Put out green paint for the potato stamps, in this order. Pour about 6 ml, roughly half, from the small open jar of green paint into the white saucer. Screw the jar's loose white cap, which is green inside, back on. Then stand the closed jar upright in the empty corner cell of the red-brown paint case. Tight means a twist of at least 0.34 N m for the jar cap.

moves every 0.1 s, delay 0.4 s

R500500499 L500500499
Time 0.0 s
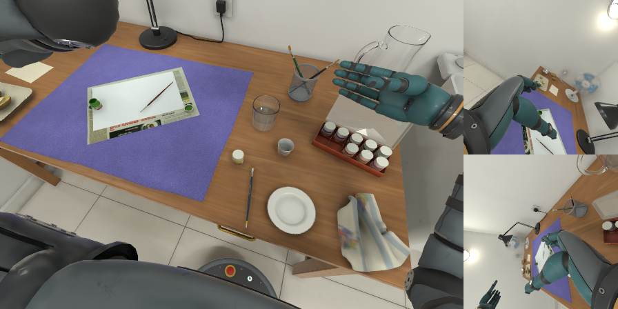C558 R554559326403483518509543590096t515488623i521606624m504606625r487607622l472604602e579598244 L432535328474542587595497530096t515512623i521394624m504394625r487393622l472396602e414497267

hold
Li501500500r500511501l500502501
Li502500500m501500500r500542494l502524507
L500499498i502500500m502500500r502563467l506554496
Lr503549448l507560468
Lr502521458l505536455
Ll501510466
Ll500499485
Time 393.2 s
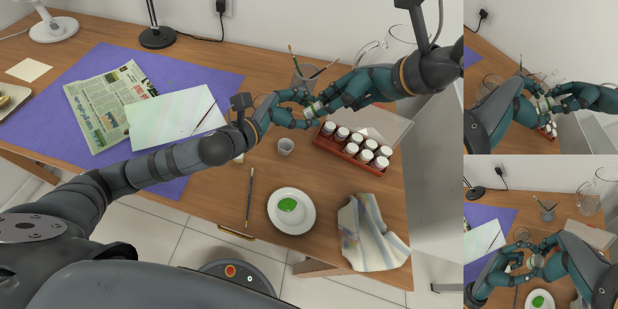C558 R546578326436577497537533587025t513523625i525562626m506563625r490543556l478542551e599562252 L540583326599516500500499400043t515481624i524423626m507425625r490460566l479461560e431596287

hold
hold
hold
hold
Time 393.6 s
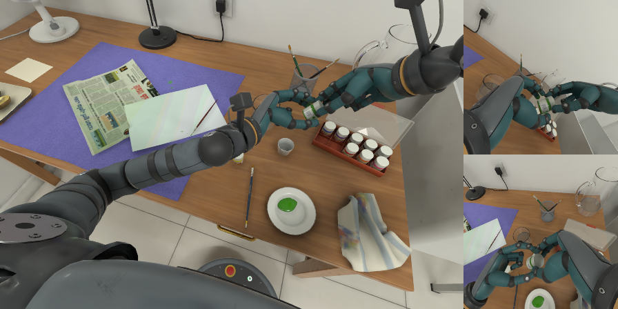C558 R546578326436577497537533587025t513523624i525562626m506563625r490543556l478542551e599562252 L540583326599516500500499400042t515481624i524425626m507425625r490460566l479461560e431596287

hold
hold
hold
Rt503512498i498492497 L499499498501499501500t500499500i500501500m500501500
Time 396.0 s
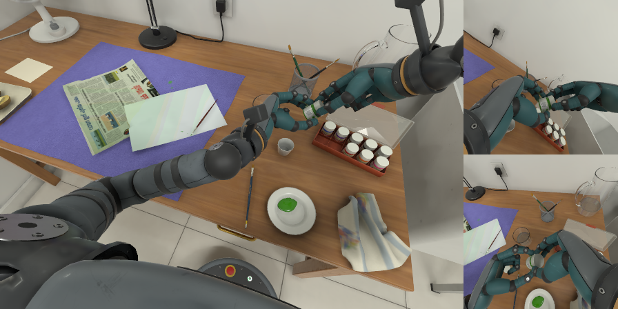C558 R546578326436577498537533587024t515523624i525562626m506563624r490543556l478542551e599562252 L539583325596524515514506401029t515476625i524432626m507432625r490460566l479461560e436600285

Lt502478494i499514497m499509496l501500497
Lr500500497
Lr500500497l501499498
Lt501481494r500500497l501500498
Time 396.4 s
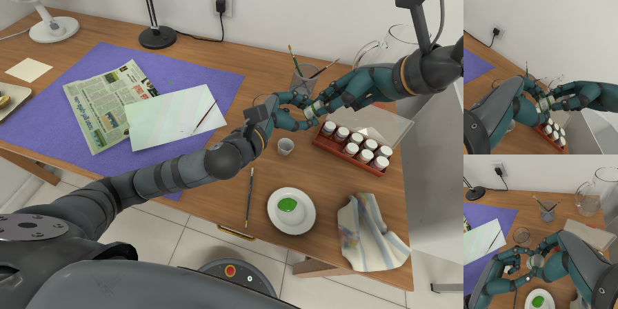C558 R546578326436577498537533587024t514523625i525561626m506562624r490543556l478542551e599562252 L539583325596524515514506401027t515475625i524433625m507434626r490460566l479461559e436600285

Rt502513498i499494499m500496499 Lr500500497l500500498
Rt501504500i500498500m500499500 Lr500500497l500500498
Rt500499500i500501500m500501500 Ll500500498
Ri500502500 Lr500499497l500499498
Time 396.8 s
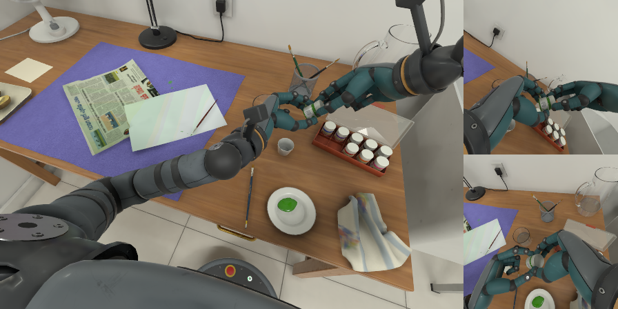C558 R546578326436577498537533587024t514523625i525561625m506562624r490543556l478542551e599562252 L539583325596524515514506401024t515473624i524434626m506435625r490460562l479460556e436600285

Rt500499499i500503500m500502500
Rt501499499i500504500m500503500 Lt503481494l500499499
Rt501496499i500510500m500507500r500499501l500499501 Lt503480494i498513496m500510496r499499499l500499499
Rt501495500i501518501m500509501r500500503l500500503
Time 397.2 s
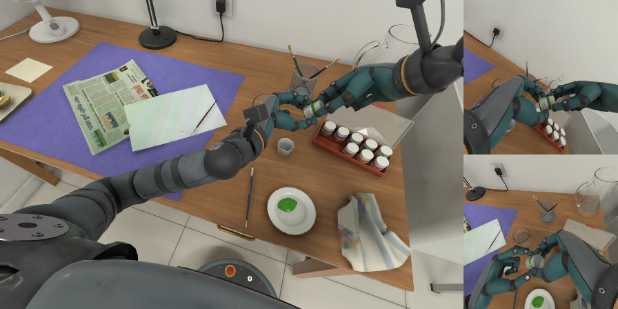C558 R546578326436577498537533587026t514520625i525560626m506563625r490543556l478542551e599562252 L539583325596524515514506401023t514473624i524434626m506434625r490460559l479460553e436600285

Rt500498501i500517501r500498505l501499503 Lr500498499
Rt500502500i499506500m500504500r500499503l501498506 Lt502486497i499509498m500507498
R499499499500501500500t500504500i499499500r500497504
R499499498500503502500r500498504l500500503 Lt502485496
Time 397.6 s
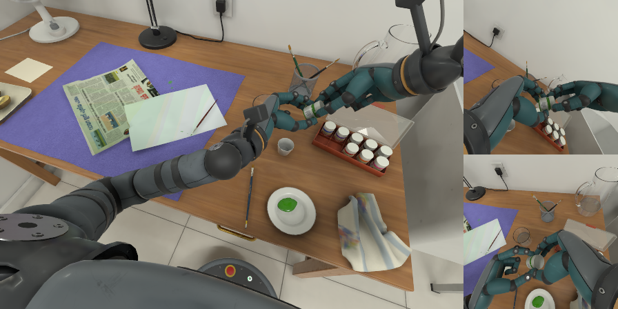C558 R546578326436577498537533587032t514518624i524562624m506567625r490543556l478541551e599562252 L539583325596524515514506401023t514473624i524435626m506434625r490459557l478459551e436600285

R500500497500504505500i500498500l501500502 Lm500506498
R500500496499505506500r500500502
R500500496499505505500
R499500497500503503500r500501501
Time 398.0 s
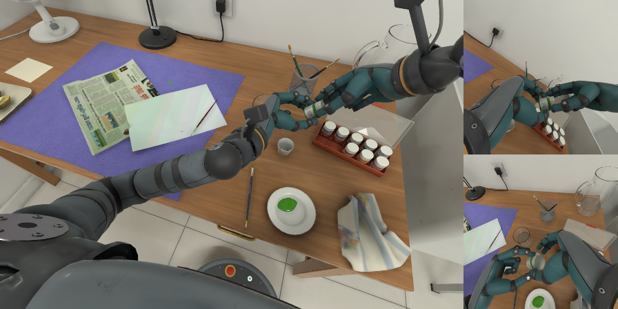C558 R546578326436577498537534587043t515517624i524577625m506574625r490541561l478539557e599562253 L540582325596524514513506401023t514474624i525436626m506435625r490457556l478459551e436600285

R499500499500501501500r500501501
hold
L499499499
hold
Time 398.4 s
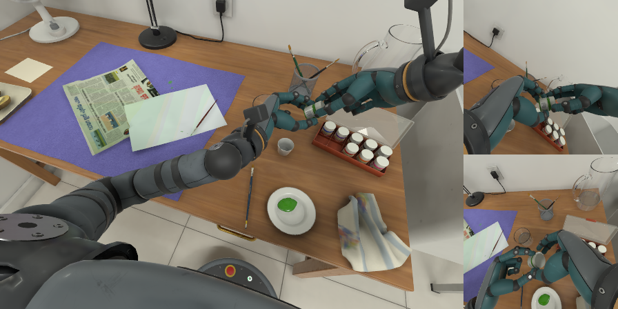C558 R545578325430572502540537584041t515519624i524575625m506574625r490539565l479539559e600563250 L539583325596524514513506401023t514474624i525436626m506435625r490457556l478459551e436600285

hold
hold
hold
hold
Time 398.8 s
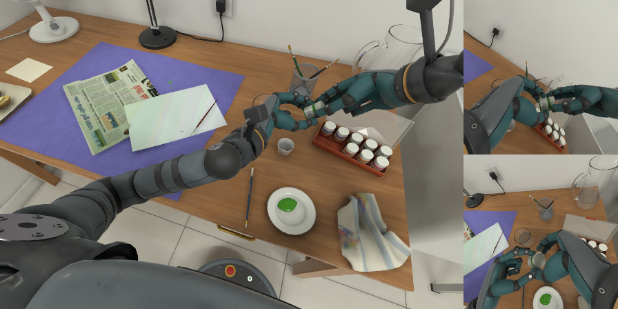C558 R545578325430571502541538583041t515519624i524575625m506574625r490540566l479539559e600563250 L539583325596524515513506401023t514474624i525436626m506435625r490457556l478459551e436600285

Lt503484496
hold
hold
hold
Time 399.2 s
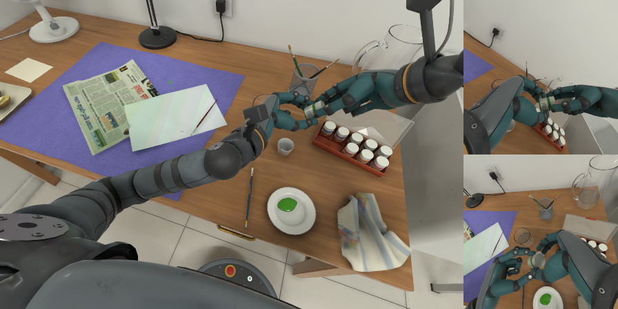C558 R545578325430571502541538583041t515519624i524575625m506574625r490540566l479539559e600563250 L539582325596524515513506401023t514474624i525436626m506435625r490457556l478459551e436600285

hold
hold
hold
hold
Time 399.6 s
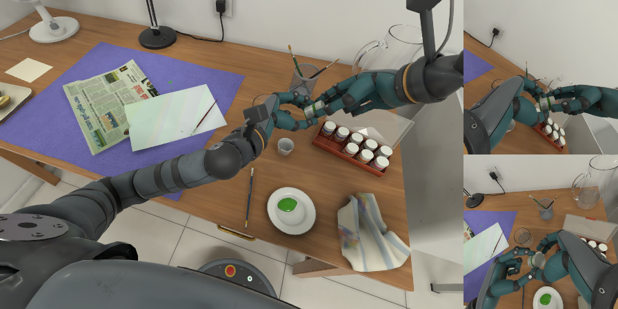C558 R545578325430571502541538583041t515519624i524575625m506574625r490540566l479539559e600563250 L539582325596524515513506401023t514474624i525436626m506435625r490457556l478459551e436600285

Rt500501500
R500499497503503501500t500503500i500499500
R501499496505505502500t501507499i500496500m500497500r500500498l500500499
R501500496t500504500i500495500m500496500r499500500l500500501
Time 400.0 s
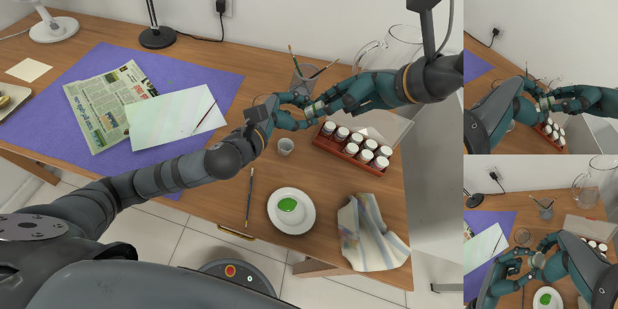C558 R545578325430571502541538583041t515519624i524575625m506574625r490540566l479539559e600563250 L539582325596524515513506401023t514474624i525436626m506435625r490457556l478459551e436600285

Rt500504500i500495500m500496500r500500501l500500501
Rt500503500i500495500m500496500
Rt500504500i500495500m500496500
Rt500499500i500495500m500496500
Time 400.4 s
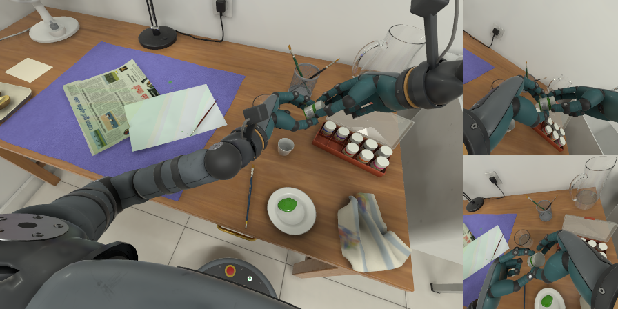C558 R546578324429570508543535583037t515522624i524573625m506574625r490540565l479539559e601564247 L539582325596524514513506401023t514474624i525436626m506435625r490457556l478459551e436600285

Ri500500499m500496501
Rt500502499i500498499m500501500
Rt500509498i499497499m500500499r500500499l500500499
Rt501513497i499494499m500497498r500500497l500500497 Lt504484496
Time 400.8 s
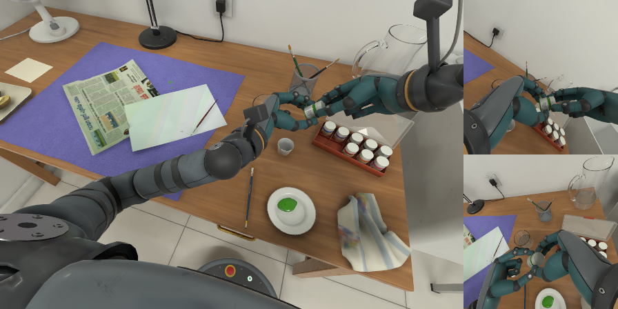C558 R546578324429569508544535583028t515525624i524568626m506568625r490540566l479539560e601564247 L539583325596524515513506401023t514474624i525436626m506435625r490457556l478459551e436600285

Rt501510498l501500497
Rr500500497
Rr500500497l501501497
hold
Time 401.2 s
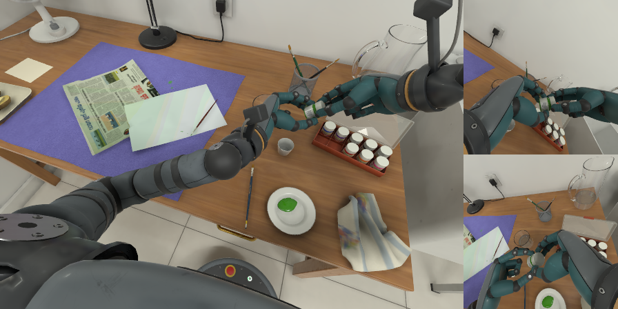C558 R546578324429569508544535583027t515525624i524567625m506567625r490540566l479539560e601564247 L539582325596524514513506401023t514474624i525436626m506435625r490457556l478459551e436600285

Rr500500497l500500498
Ri499494499r500500497l500500498
hold
Rr499501498l500501498
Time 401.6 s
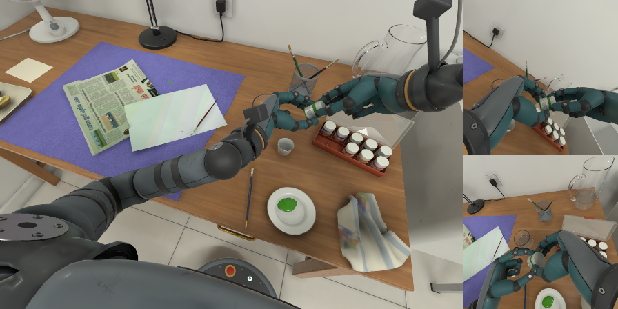C558 R546578324429569508544535583026t515526624i524567625m506567625r491540562l479539556e601564247 L539583325596524514513506401024t515474625i525436626m506435625r490457556l478459551e436600285

hold
hold
Rr500501499l500501499 Lt502489497i498506498m500504498
Lt500497500i500502500m500501500
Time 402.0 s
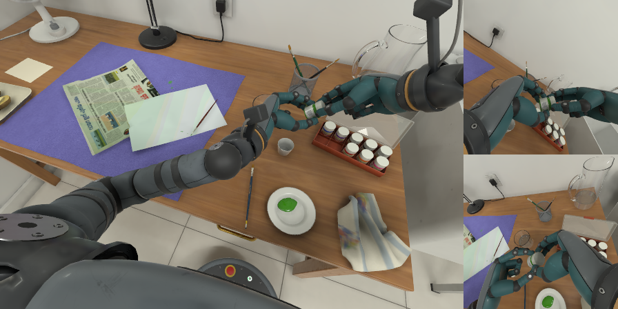C558 R546578324429569508544535583026t515526624i524567626m506567625r491540559l479540553e601564247 L539582325596524514513506401024t515474625i525436626m506435625r490457556l478459551e436600285

Lt500501500i500499500m500499500
Rt500510498i499493498r500501499 Lt500501500i500499500m500499500
Rl500500499 Lt500501500i500498500m500498500
Rr500501499 Lt500502500i500497500m500497500
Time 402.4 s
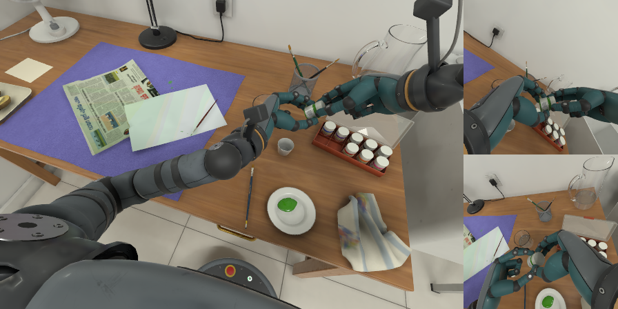C558 R546578324429569508544535583026t515526624i524567626m506567625r490541557l479541552e601564247 L539582325596524514513506401024t515474625i524436626m507435625r490457556l478459551e436600285

Rt501510498m500496498 Lt501505500i500492500m500494500r500501502l500501501
Lt501507499i500491499m500493500r500502504l500501503
Lt500504499i499494499r500501503l500501503
Lt500501500m500497500r500501506l501501505
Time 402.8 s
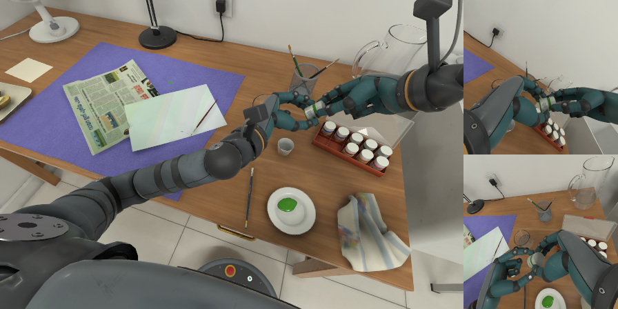C558 R546578324429569508544535583026t515526624i524566625m506567625r490542556l478542551e601564247 L539582325596524515513506401028t515476625i524434626m507433625r490457556l478459551e436600285

hold
Lr499500504l500500503
Lr500500502l500500502
Lr500500502l500500502
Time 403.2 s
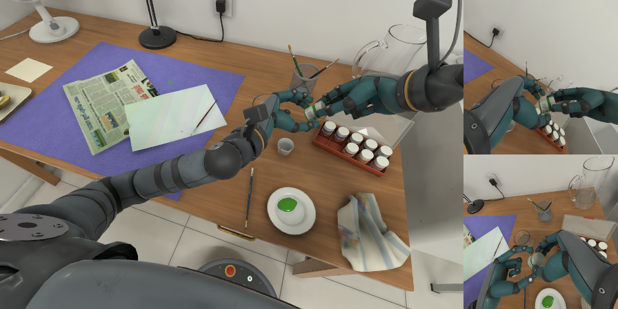C558 R546578324429569508544535583026t515525624i524566625m506566624r490543556l478542551e601565247 L539582325596524515513506401042t515482624i524425625m507426625r490459559l478460554e436600285

hold
Lr500501501
hold
hold
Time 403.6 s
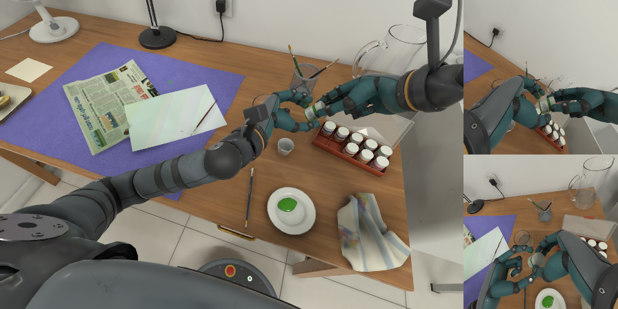C558 R546578324429569508544535583026t515525624i524566625m506566624r490543556l478542551e601565247 L539582325596524515513506401042t515482625i524425625m507425625r490459564l478460558e436600285

hold
L499500499501500498500t500498500i500501500m500502500
Rt502511498m500497500 L500500499503501497500t500496500
L500500499505501496500t500491499i500504500m500504499r500499498l501500499
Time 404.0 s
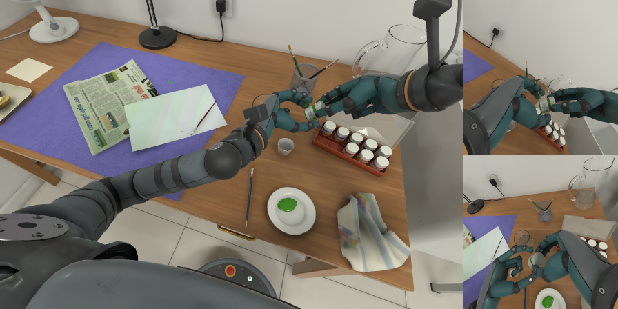C558 R546578324429569508544535583026t515525624i524566625m506566624r490543556l478542551e601564247 L539582325596524515513506401042t515482625i524425625m507425625r490460566l478460559e436600285

L500500498507502494500t499500500i500501500m499500500r500499500l500501500
L500501498506502495500t500503500m500499500r500500501
Rm500496498 L500501498504501497500l500500501
hold
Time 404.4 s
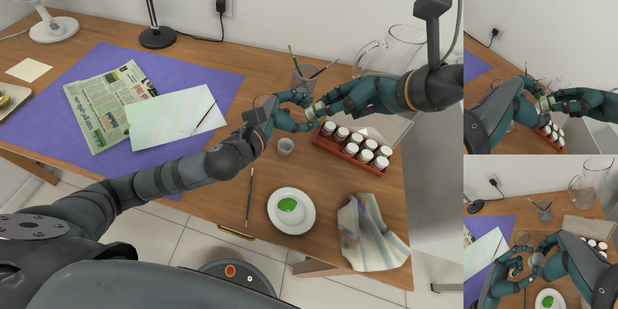C558 R546578324429569508544535583026t515526624i524566625m506566624r490543556l478542551e601565247 L540582325597521514513508401039t515480625i524425625m507426625r490460566l478460559e436601284

Rt501511497
Rm500496499
hold
Rt501514497i499492498m500495499 L499499499t500497500i500502500m500503500
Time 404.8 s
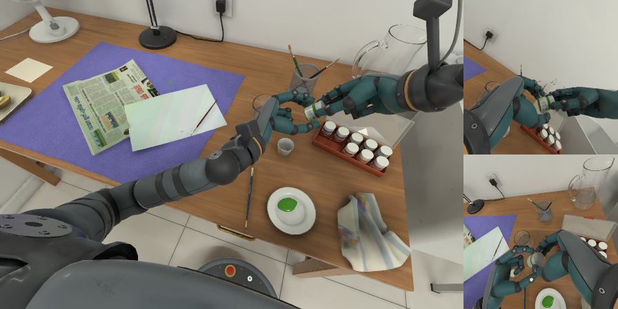C558 R546578324429569508544535583025t515526624i524566625m506566625r490543556l478542551e601564247 L540583325598514514511515402038t515480624i524426625m506426625r490460566l478461559e435603279

Rt501517496i499490498m500493498 L499498500t500494500i500505500m500505500
Rt501518495i498490497 Lm500505500
Ri498489497m500492497 L500499500t500495500i500505500m500505500
Lt500496500i500505500m500505500
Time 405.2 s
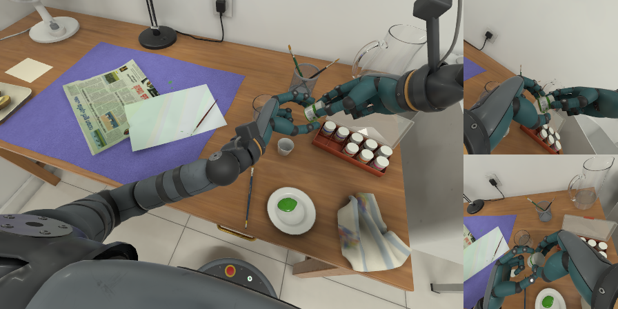C558 R546578324429569508544535583025t516526624i524566625m506566625r490543556l478542551e601565247 L540583324598514514511516402039t515480624i524426625m507426625r490460566l479461560e435603279

Lt500501500i500505500m500505500
L499499499i500502500m499500500
Rt502515497i499491498m500494498 Lt500491498i500502499m500503499r500500499l500500499
Rt501514497 Lt501482495i499505498m500506497r500500497l500500497
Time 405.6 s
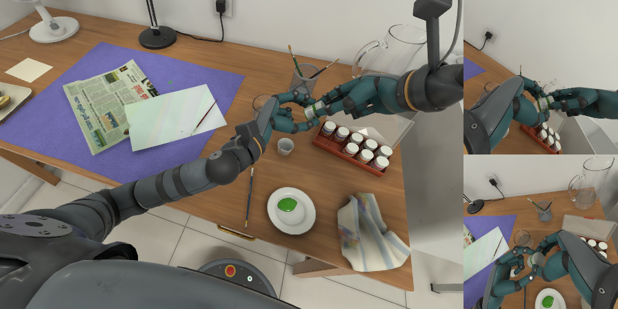C558 R546578324429569508544535583025t515526624i524566626m506566625r490543556l478542551e601565247 L540582325598513514511515402028t515475625i524432625m507432625r490460566l479461560e435603279

Lt502478493i499508497m500509496l501500497
Lt502480494i499509497m499510496r500500497
Rt501517495i498490497m500493497 Lt502477493i498511497m499512496r500500497l501499498
Rt502526491i497486495m500489495l500500501 Lt504466485i497517494m499518492r500500497l500500498
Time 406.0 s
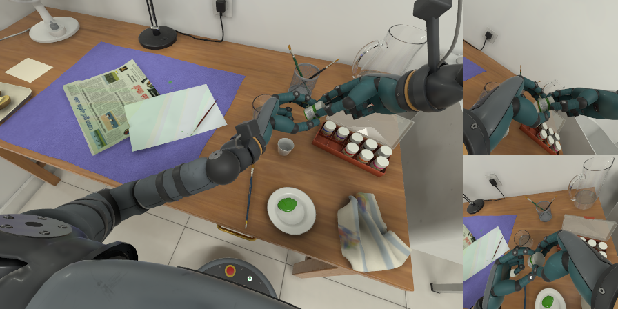C558 R546578324429569508544535583025t515526624i524566626m506566625r490543556l478542551e601564247 L540582325598514514512515402026t515475624i524434625m506434626r490460566l479461559e435603280

Rt503527490i497485495m500488495 Lt504463484i498518494r500500497l500500498
Rt503528491i498484495 Li498518494m499519492r500500497l500500498
Ri498483495m499487496l501500500 Lm499519491l500499498
Lr500499498l500499498
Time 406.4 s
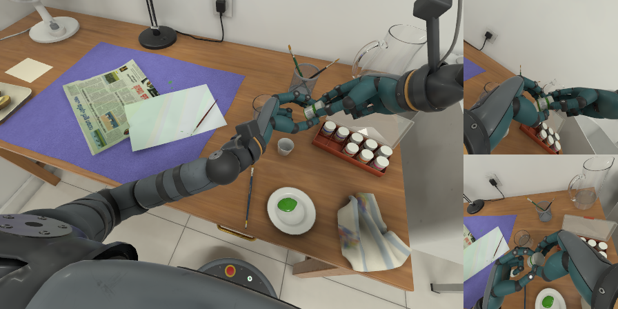C558 R546578324429569508544535583025t516526624i524566626m506566625r490543556l478542551e601564247 L540582325598513514511515402023t515472624i524435625m506434625r490460562l479460556e435603280

hold
R499499499
Lr499499499l500499499
hold
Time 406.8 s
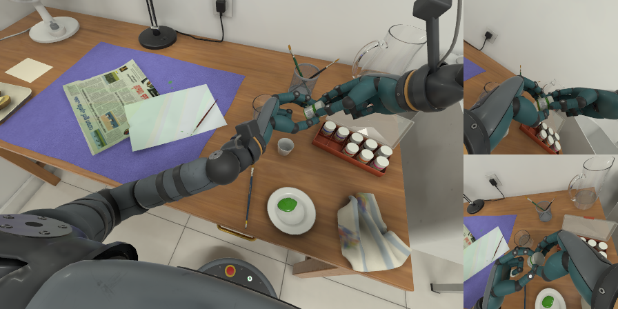C558 R546578324429569508544535583024t516527624i525566626m506566625r490543556l478542551e601565247 L540582325598513514511515402022t515472624i524435625m506434625r491460559l479460553e435603280

hold
R499499499498503500500 L499500499501499499500r500499499
R499498499495506501500 L499500499502498499500e503502498
R499498499493507501500 L499500499503497500500
